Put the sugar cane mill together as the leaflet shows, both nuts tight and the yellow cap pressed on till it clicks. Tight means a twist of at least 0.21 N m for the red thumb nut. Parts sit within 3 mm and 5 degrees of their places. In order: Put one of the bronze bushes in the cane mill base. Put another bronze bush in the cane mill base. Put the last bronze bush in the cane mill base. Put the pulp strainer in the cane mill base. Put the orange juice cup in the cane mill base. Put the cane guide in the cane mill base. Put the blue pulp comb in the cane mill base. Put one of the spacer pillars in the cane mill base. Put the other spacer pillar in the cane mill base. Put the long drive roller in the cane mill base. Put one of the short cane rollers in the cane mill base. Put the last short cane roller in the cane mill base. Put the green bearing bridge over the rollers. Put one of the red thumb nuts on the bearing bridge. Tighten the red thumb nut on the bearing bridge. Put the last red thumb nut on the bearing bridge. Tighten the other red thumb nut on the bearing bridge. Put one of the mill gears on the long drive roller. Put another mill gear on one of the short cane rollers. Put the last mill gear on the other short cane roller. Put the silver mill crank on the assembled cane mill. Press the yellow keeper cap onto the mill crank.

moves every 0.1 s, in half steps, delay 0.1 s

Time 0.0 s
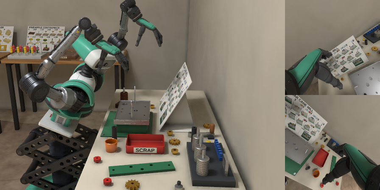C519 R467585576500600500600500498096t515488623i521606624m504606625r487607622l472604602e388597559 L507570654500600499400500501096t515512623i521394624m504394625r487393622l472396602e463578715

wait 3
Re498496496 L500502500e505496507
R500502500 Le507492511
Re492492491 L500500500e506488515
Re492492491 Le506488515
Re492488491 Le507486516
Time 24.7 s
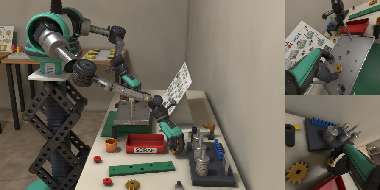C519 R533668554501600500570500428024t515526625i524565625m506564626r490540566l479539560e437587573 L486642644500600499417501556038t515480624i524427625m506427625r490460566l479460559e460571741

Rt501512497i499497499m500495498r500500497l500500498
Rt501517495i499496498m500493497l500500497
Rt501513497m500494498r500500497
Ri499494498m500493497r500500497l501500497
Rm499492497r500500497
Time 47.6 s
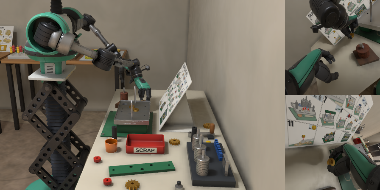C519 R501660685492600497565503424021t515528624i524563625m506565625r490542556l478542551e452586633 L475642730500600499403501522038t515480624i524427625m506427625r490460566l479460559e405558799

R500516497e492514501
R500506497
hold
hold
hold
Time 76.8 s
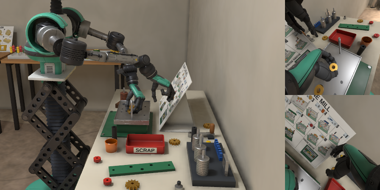C519 R522630609500600500598500518050t515514624i524579625m506579625r490540566l478539560e431561557 L485649623465591477422485560019t515474624i524439625m506440623r490457556l478458551e459578727

L499504502502500501500e501496498
L499496502500500500500e503490503
L500494500
hold
Lt503484496m500502500
hold
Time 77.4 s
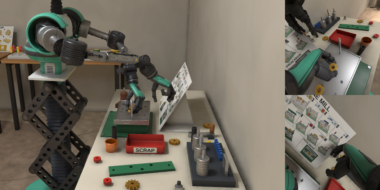C519 R523630609500600500598500518050t515514624i524579625m506579625r490540566l478539560e431561558 L485649623465591477422485560020t514473624i524439625m506437625r490457556l478458551e459577727

hold
L494496495
L486492491
L479492485
L476496483t505485495m500504498
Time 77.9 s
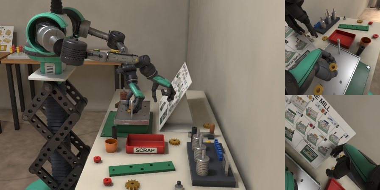C519 R523630609500600500598500518050t515514624i524579625m506579625r490540566l478539560e431561558 L483648622465591477422485560020t514472624i524439625m506437626r490457556l478458551e459577727

L474500481
L477502484
L486506491
L494508498
L500506500
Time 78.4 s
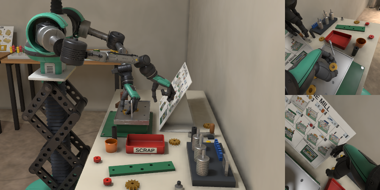C519 R523630609500600500598500518050t515514624i524579625m506579625r490540566l478539560e431561558 L478648618465591477422485561020t516472624i524438625m506438625r490457556l478458551e459578725

Lt502485496m500502499
hold
hold
Lt501492498i499506498m500501500
Lt501500500i500500501m500501500
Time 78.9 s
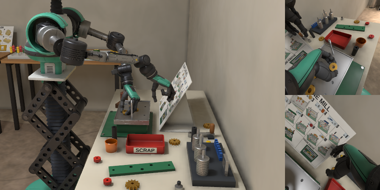C519 R522630609500600500598500518050t515514624i524579625m506579625r490540566l478539560e431561558 L478649618465591477422485561020t516472624i524438625m506438624r490457556l478458551e459578724

Lt500501500i500499500m500499500
Lt500501500i500498500m500498500
Lt500501500i500498499m500497500
Lt500502500i500497500m500496501
Lt500509500i500490500m500487501r500502503l501502502
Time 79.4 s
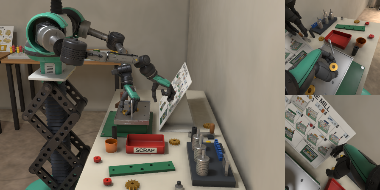C519 R522630609500600500598500518050t515514624i524579625m506579625r490540566l478539560e431561558 L478649618465591477422485561024t516475624i524436625m506437624r490457556l478458551e459578724

Lt500513500i500486500m500481501r500503504l500501503
Lt499510500i499488500m500478501r500502506l501502505
Lt499504500m500481501r500501503l500501504
L500504500m499485501r500500502
Lr500500502l500500502
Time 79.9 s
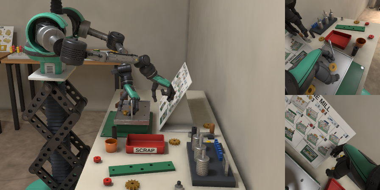C519 R522630609500600500598500518050t515514624i524579625m506579625r490540566l478539560e431561558 L478648618465591477422486561051t515487624i524422625m507421623r490460561l479460556e459578725

Lm499491502
L500504500m499493503r500500502l500500502
Lm499494503r500500502
L502504501r500500502
L500498500m500495503r500500502l501500501
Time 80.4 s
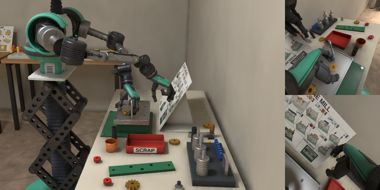C519 R522630610500600500598500518050t515514624i524579625m506579625r490540566l478539560e431561558 L478648618466591477422486561052t515486624i523421625m506417625r490460565l478460559e459578725

L500486500503498500500m500496502
L497480500508498491500m500497502
L496478499515498481500m500503500
L494482498520498472500m500506499
L495484496524498468500m500507498e507468467
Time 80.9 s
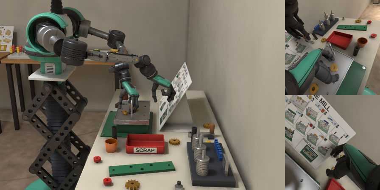C519 R523630609500600500598500518050t515514624i524579625m506579625r490540566l478539560e431561558 L478644618476596484419490558053t515486624i523421625m506416627r490460566l479460559e460574723

L494486498525496466500e503476461
L494486498524496468500e498492462
L497488497519498474500e494504472
hold
L498498499502500494500
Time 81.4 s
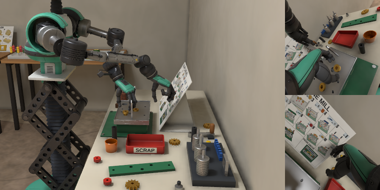C519 R523630609500600500598500518050t515514624i524579625m506579625r490540566l478539560e431561558 L478641618499600500417499556050t515486624i523421625m506421625r490460566l479460559e460572716

hold
L497500500500500500500
hold
hold
L502512501t500498500i500502500m500502500e495520506
L503524503t500497500i500501500m500501500e489538507
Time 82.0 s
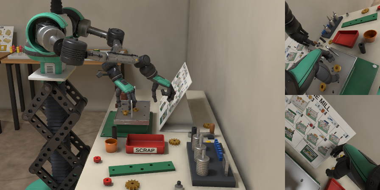C519 R523630609500600500598500518050t515514624i524579625m506579625r490540566l478539560e431561558 L478641618500600500417500555050t515486624i523421625m506421625r490460566l479460559e460572715

L500532503t501492500i500504500m500504500r500500498l500500499e486544507
L500528503t500499500i500500501m501500500r500500501l500501500e489534504
L499520502t500494500i500504500m500504500r500500499l500500499
Lt500502500i501500500m500501500r500500501l500500501
Lt500501500i500500499
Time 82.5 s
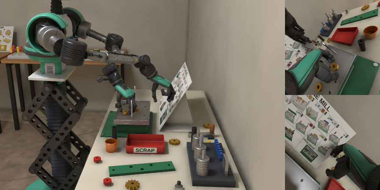C519 R523630609500600500598500518050t515514624i524579625m506579625r490540566l478539560e431561557 L478648619500600500417500555041t515480624i523425626m506424625r490460565l479461559e457580716

Li500499500m500499500
hold
Lt500495500i500504500m500505500
Lt500495500i500505500m500505500
Li500505500
Lt500496500i500504500m500505500
Lt500496500i500504500
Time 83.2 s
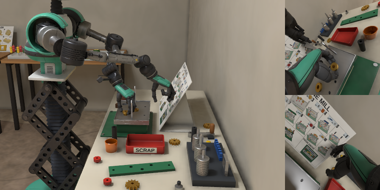C519 R523630609500600500598500518050t515514624i524579625m506579625r490540566l478539560e431561557 L478648619500600500417500555035t515478624i524428625m506429625r490460566l479461560e457580716

Li500505500m500505500
Lt500496500i500504500m500505500
Lt500496500i500505500m500505500
Lt500501500i500505500m500505500
Lt500496499i500502499m500501499
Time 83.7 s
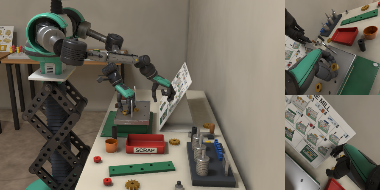C519 R523630609500600500598500518050t515514624i524579625m506579625r490540566l478539560e431561557 L478648619500600500417500555025t515474625i524434625m506435625r490460566l479461560e457580716

Lt501489497i499503499m500503498r500500498l500500498
Lt501481495i499505498m500505497r500500497l501500497
Li499507498m500507497
Li499508498m500508497r500500497l501499497
Li499509498r500500497
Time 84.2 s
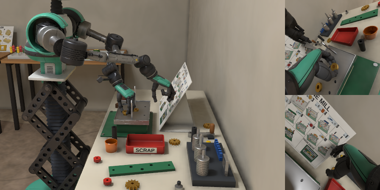C519 R523630609500600500598500518050t515514624i524579625m506579625r490540566l478539560e431561557 L478648619500600500417500555022t515472624i524435625m506435625r490460563l479461557e457580716

Ll500500498
Lr500500497l500500498
L502496501500502500500
L503484503500504500500r500499497l500499498
L506472505498508499500
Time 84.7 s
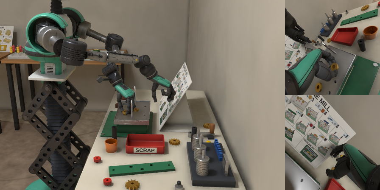C519 R523630609500600500598500518050t515514624i524579625m506579625r490540566l478539560e431561557 L478648619500600500417500556022t515472624i525436625m507435625r490460560l479460554e458580716

L514470509497516500500t502484495r500499498l500499498
L523476516497526500500
L529482521498530499500
L525488520498530499500t502484496i498508497r499499499l500499499
L517504514497522500500
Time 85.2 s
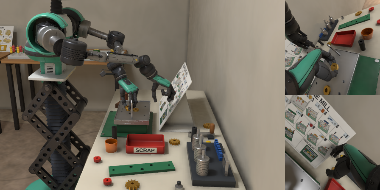C519 R523630609500600500598500518050t515514624i524579625m506579625r490540566l478539560e431561557 L482642622501600499427501568022t515472624i525435626m507435625r490459557l478459552e460576723

L509522508
L503526503500504500500r500499499
L500516500500502500500
hold
hold
